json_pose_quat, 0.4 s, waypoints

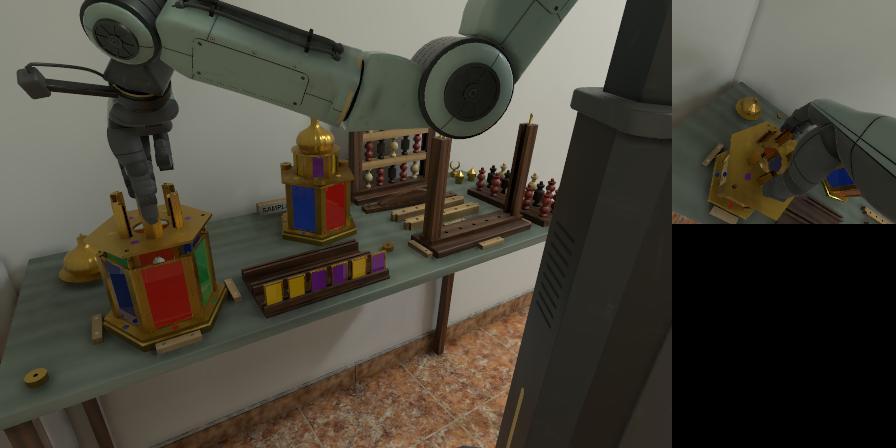R 49 629 205, 0 0 -100, 81 58 0, 88, tips 19 4 149, 31 111 151, 8 110 150, -13 52 68. Base. Camera -457 284 423, 89 12 -43, 13 -99 -1
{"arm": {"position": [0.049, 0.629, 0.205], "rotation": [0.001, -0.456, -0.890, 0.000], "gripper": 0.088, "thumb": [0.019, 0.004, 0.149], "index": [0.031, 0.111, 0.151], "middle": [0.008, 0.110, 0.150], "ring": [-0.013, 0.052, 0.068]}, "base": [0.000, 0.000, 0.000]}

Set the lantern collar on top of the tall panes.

{"arm": {"position": [0.049, 0.629, 0.199], "rotation": [0.000, -0.456, -0.890, -0.004], "gripper": 0.073, "thumb": [0.021, 0.029, 0.149], "index": [0.030, 0.099, 0.151], "middle": [0.008, 0.097, 0.149]}}
